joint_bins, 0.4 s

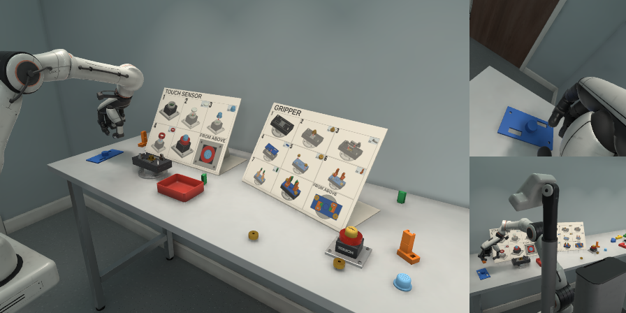R joints -6 29 76 17 82 -110, 670 208 98, -1 4 -100, 19 98 4, 21, tips 23 37 154, 24 97 157, 9 61 105, -14 57 94, -30 56 84. Torso joints 339. Base. Camera -186 -874 521, 80 47 -37, 50 -87 -1

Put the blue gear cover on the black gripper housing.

112 140 132 146 95 142 38 128 128 128 128 128 128 128 128 128 128 128 128 128 128 128 128 128 128 128
